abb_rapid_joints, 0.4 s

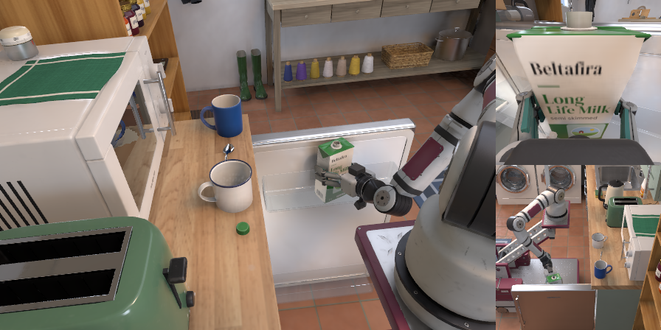R joints 130 90 23 112 -46 -71 -33, 236 -540 755, 34 -90 -25, -94 -35 -1, 87. Torso joints 468. Camera 509 240 1421, -2 -78 -62, -99 8 -7
MoveAbsJ [130.0,90.4,22.9,112.4,-46.2,-70.5,-32.5], vmax, fine, tool0;
g_MoveTo 87.2;
Set_torso [468.3];

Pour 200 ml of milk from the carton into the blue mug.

MoveAbsJ [131.0,87.0,27.2,120.8,-36.4,-75.8,-38.7], vmax, fine, tool0;
g_MoveTo 75.7;
